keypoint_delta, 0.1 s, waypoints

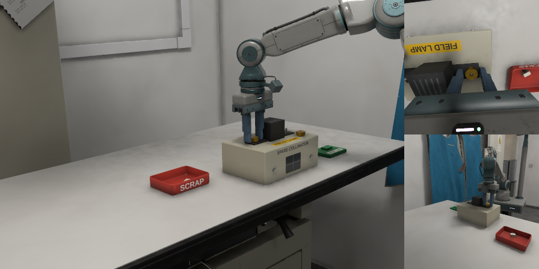R 126 320 1250, 0 100 0, -75 0 -67, 35. Camera 431, -1 24 97, 100 4 0

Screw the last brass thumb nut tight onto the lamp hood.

R509443504473500517528500483
